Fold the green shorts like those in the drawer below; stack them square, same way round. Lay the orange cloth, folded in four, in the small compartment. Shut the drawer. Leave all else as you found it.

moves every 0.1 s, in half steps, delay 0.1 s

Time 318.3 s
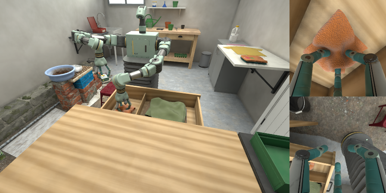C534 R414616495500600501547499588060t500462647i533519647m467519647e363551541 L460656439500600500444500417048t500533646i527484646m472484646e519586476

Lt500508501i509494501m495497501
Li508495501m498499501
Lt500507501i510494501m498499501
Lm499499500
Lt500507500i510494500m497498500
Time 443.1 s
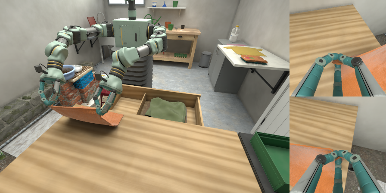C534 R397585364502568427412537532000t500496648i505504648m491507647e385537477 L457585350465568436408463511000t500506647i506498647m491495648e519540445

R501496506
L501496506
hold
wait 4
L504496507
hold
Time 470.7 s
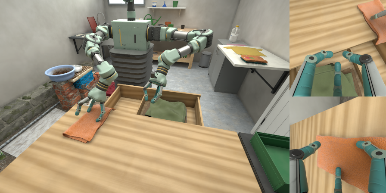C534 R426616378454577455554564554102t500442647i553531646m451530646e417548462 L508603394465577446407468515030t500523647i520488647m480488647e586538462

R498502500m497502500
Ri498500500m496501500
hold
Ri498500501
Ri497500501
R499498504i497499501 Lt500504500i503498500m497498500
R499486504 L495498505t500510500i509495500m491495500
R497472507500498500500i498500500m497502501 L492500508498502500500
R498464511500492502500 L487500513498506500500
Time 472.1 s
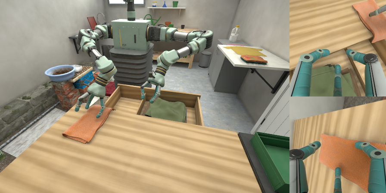C534 R426610381458575449543566562098t500444647i548528647m449530647e408538462 L504604397461575447408466521050t500533647i529483647m471483647e587540462

R495486524503466512500i490494500m509495500 L475506518497508503500
R495486524504466509500t500505500i496498500m510494500 L477504518497508503500
R496488526504468509500t500504500i496498500m509494500 L475504518497510503500
R496486526504466509500t500504500i497498500m504497500 L475504516497510503500
R496490526503466512500t500505500i497498500m504498500 L475506514497508503500
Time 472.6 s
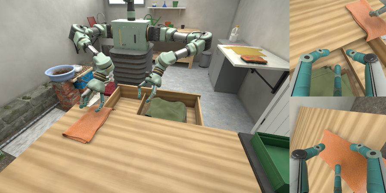C534 R426607385466574442521566572071t500456647i537522647m463521647e399533464 L499606401456573447410466528050t500533647i529483647m471483647e586542461

R493488524503466512500t500507499i491495498m509495498 L476508512497506503500
R496492526502466510500t500502500i499499500m502499500 L476508512498506502500
R494492526504466509500 L476508514498506500500
R494492528504466509500i503502501 L474506512498508500500
R494494528504466509500 L474506512498506500500
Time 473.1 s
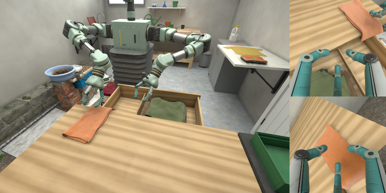C534 R425606390476573436496565576062t500460647i534519647m466519647e390528467 L494608403452571449412465533050t500533647i529483647m471483647e584545459

R494494526502466510500 L474506512498506502500
R494494526502466510500 L476508512498506502500
R494494526502468510500 L476508512498506502500
R494496526505466511500 L476510512498506502500e485504487
R496496526505466511500 L474508512498506502500e485504487
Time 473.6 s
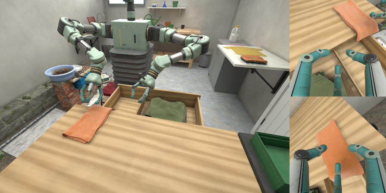C534 R425605395487573433473562573064t500460647i534520647m466520647e382525470 L489610405449570450414464537050t500533647i529483647m471483647e582547458

R496496526503466512500 L474508510497508503500
R496496526500466510500 L476508510
R496500526498468511500e475494514 L476508510498506500500
R494500526496468509500e471494517 L474510510498506500500
R494502528494468510500e469498517 L474510510498506502500
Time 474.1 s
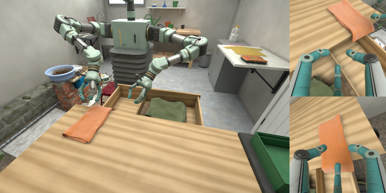C534 R424605400498573432450558564064t500460647i534520647m466520647e376523474 L484613407446569452417463542050t500533647i529483647m471483647e579549455

R495502530492466510500e461512519 L476510510498506502500
R495504530492466512500e455526520 L476510510498506502500
R497506530492466512500e454536521 L476510510498506502500
R494506528492468510500e452542523 L473510508497506503500
R495508530492468510500e452544525 L473510508498506502500
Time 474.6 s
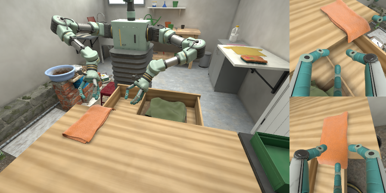C534 R424606405509570429431556546064t500460647i534520647m466520647e367527479 L479615408442567454419462546050t500533647i529483647m471483647e576552454

R494510528492468510500e448550531 L473512508498508500500
R496512528492466512500e444566535 L475510508498506500500
R496514526492466510500e449572536 L475512508498506500500
R496514526492466510500e457562535 L475512508498506502500
R495516524492468510500e464548531 L473512508498506502500
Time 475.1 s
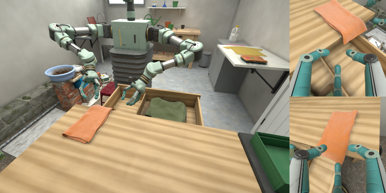C534 R423609411521567429418552524064t500460647i534520647m466520647e356539486 L473618410439566456422462550050t500533647i529483647m471483647e572555452

R497518523492466512500e471538527 L475512506497506503500e485526495
R497520521492466512500e475536526 L475512506497506503500e483534498
R498520517492466510500e481534523 L475514506498506502500e485534499
R497526515492468510500e484536520 L475514506498506502500e483532498
R500538510490472509500e489550517 L477514505498506502500e481528496
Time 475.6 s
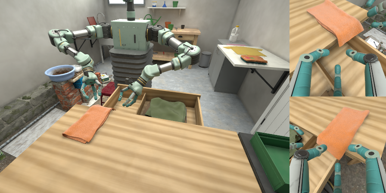C534 R423613415533566432411545500064t500460647i534520647m466520647e350547492 L467622411436564458425461554050t500533647i529483647m471483647e569561451

R502552508490476509500e495564515 L479512505498506502500e483524496
R506558507489480507500e499572515 L482510504e485522497
R503550505491484506500e501566514 L486506503498504500500e487514497
R503532505e502546510
Re503522503 L497500503
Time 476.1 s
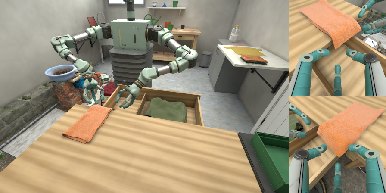C534 R424624416541563434410539482064t500460647i534520647m466520647e349560496 L463624411434563459428461557050t500533647i529483647m471483647e567565451

hold
hold
hold
R503492497t500498500i503501500m498501500
R505488493t500496500i504502500m497502500
R506484488t500495500i504502500m496503500e508500490
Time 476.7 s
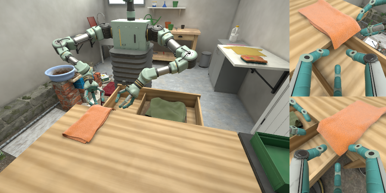C534 R424625416541563434410539481066t500459647i535520647m465520647e349560495 L463625411434563459428461558050t500533647i529483647m471483647e567566451

R506488488t500497500i503502500e508506492
R505492487e507510494
R503494485e510508491 L500496502
R502496483
R505496485
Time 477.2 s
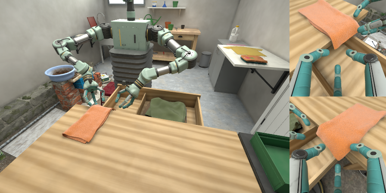C534 R425623413541563434410539482073t500455647i539522647m462523647e351561494 L463625411434563459428461558050t500533647i529483647m471483647e567565451

R505498485
R505496485
R502498483
R504496483
R505498485
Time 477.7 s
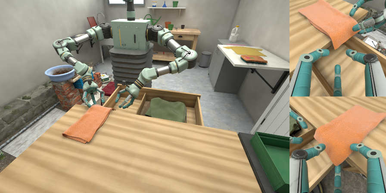C534 R426623409541563434410539481073t500455647i539522647m462523647e353561492 L463625411434563459428461558050t500533647i529483647m471483647e567565451

R503496485t500501500i499500500m500499500
R503494493t500505499i494497499m506496499
R502492500t500504500i497498500m503498500
R504490507t500506499i492495499m508495498
R502490510t500515497i482490495m518490495
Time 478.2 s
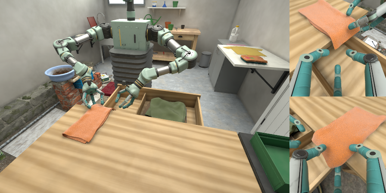C534 R426623406541563434410539481065t500459646i535520646m465520647e354560490 L463625411434563459428461558050t500533647i529483647m471483647e567565451

R502490510t500502500i498499500m502499500
R502490508t500509499i490494498m510494498
R502492508t500497502i505503503m495503503
R500492508t500501501i501500501m499501501
Rt500501500i499499500m501499500
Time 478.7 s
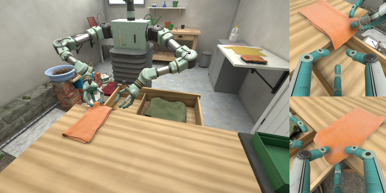C534 R427621407541563434410539481045t500468646i526515646m474515646e353560491 L463625411434563459428461558050t500533647i529483647m471483647e567565451

R498496509t500503500i499499500m501499500
Rt500504499i494497499m506496499
R500496508t500502501i499500501m501500501
R500496508t500504499i495497499m505497499
R500496508t500513496i486492494m515492494
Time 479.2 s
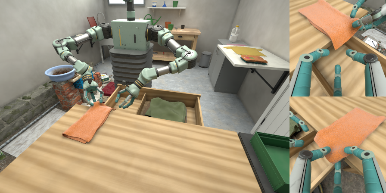C534 R426621409541563434410539481040t500471646i524514646m476514646e352560492 L463625411434563459428461558050t500533647i529483647m471483647e567565451

R500496508t500502500i499500500m501500500
Rt500509498i489494496m511494496
R500496508t500517492i479488488m521488488
R499498506t500528485i468481476m532481476
R498500509t500523486i472484478m527484478
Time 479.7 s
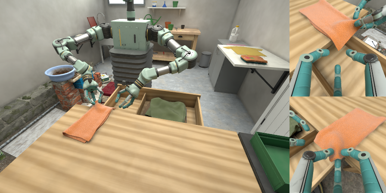C534 R426621410541563434410539481008t500486642i511505641m491505640e352560492 L463625411434563459428461558050t500533647i529483647m471483647e567565451

R497502507t500520488i473486480m525487481
R498502509t500520488m525486481
R497500507i473486479m525486480
R498500509t500521487i472486478m526486479
R497500507t500522487
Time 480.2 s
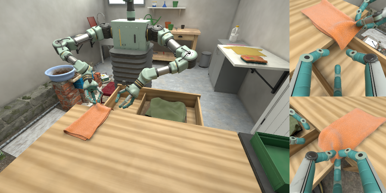C534 R426621411541563434410539481006t500487642i510504642m491504641e351560493 L463625411434563459428461558050t500533647i529483647m471483647e567565451

R498500509
R497500507
R497500507t500522486i471485477m527485478
R497502507
hold
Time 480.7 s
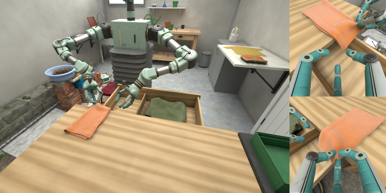C534 R425622412541563434410539481006t500488643i510505642m491505641e351561494 L463625411434563459428461558050t500533647i529483647m471483647e567565451

Ri471485476
Rt500523485m527485477
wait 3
R500496502500500498500
R500494502501502496500
R498492500500504492500
R498492500501504487500
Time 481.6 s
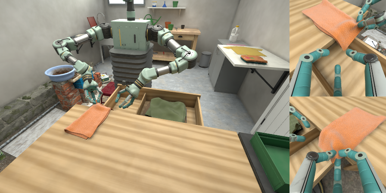C534 R425622412541562434410540482006t500488643i510504642m491505641e350562495 L463625411434563459428461558050t500533647i529483647m471483647e567565451

R498490498502506481500
R496488499503508477500
R495486497504508472500
R495486497503510470500
R497486497503510470500i470485476
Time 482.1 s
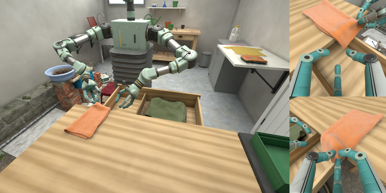C534 R424620411547557433417554487006t500488643i511504642m492505641e348565498 L463625411434563459428461558050t500533647i529483647m471483647e567565451

R497486497503510470500
R497486497503510470500
R498486498504508472500
R498488498502508475500
R498488500501506479500
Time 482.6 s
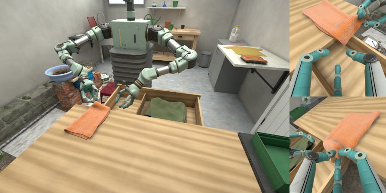C534 R424617410554548431430571495006t500488643i511503642m493505641e347570502 L463625411434563459428461558050t500533647i529483647m471483647e567565451

R498492500501504485500
R500492500500504490500
hold
hold
R501498504
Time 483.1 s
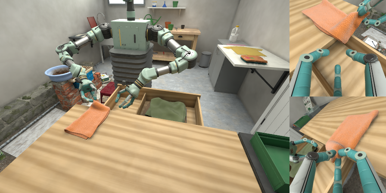C534 R423616409556543429436577497006t500488643i512503642m493505641e347572504 L463625411434563459428461558050t500533647i529483647m471483647e567565451

hold
R501498504
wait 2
R501498504
R501500506498498500500
R502504508496498501500
R502508510492498500500
R503510512490498500500
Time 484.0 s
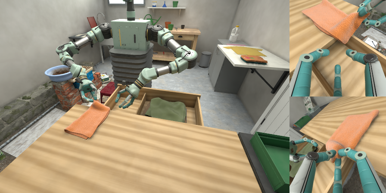C534 R424617410556543429436577496006t500488643i512503642m493505641e347574505 L463625411434563459428461558050t500533647i529483647m471483647e567565451

R503512512490496500500
R503512514488496501500e506536517
R503512514488496501500e507540521
R504514516488498501500
R503512514488498501500
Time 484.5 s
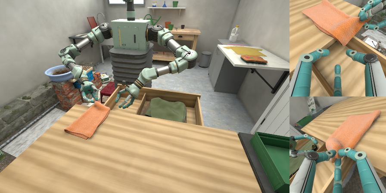C534 R424620412558537427436576488006t500487643i511503642m493505641e348582510 L463625411434563459428461558050t500533647i529483647m471483647e567566451

R503512512490498500500
R502510510490498500500
hold
R503502505496498499500e505514505
Re504508501
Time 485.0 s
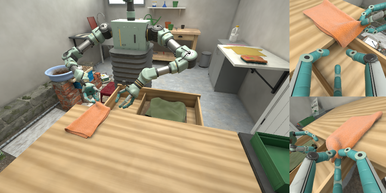C534 R424622414558532426436574482006t500487643i511503642m493504641e349587513 L463625411434563459428461558050t500533647i529483647m471483647e567565451

hold
R501498504
hold
hold
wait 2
L498484502t500499500i499501500m501501500
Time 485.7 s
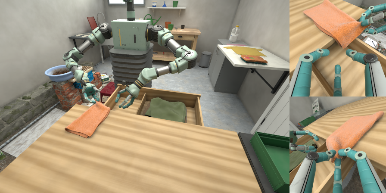C534 R425622414559532426436575481006t500487643i511503642m493504641e349588514 L463625411434563459428461558050t500533647i529483647m471483647e567565451

L498472500t500491497i489506496m511507496
L494454499t500496500i497502500m503502500
L489448498t500492498i491505497m509505497
L485446495502500500500t500484494i482511491m519511491
L477452489503500497500t500498499i497502499m504502499
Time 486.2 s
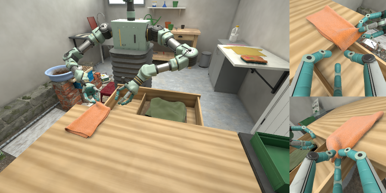C534 R425622414559532426436575481006t500487643i511503642m493504641e349588514 L461616410434563459428461557025t500522644i518490643m483490643e566560449

L470462476505500495500t500506502i507496503m493496503
L461468464505500493500i512493506e441452464
L454474453504500491500
L449476448506500490500
L448482450506500490500
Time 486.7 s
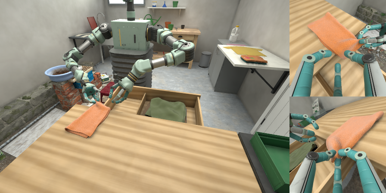C534 R424622414559532426436575481006t500487643i511503642m493504641e349588514 L453610403437568462426463556039t500528646i524486646m476486646e555551443

L450488452504500491500
L451494456503500493500
L449498458503500493500
L448498461503500495500
L448502461503500495500
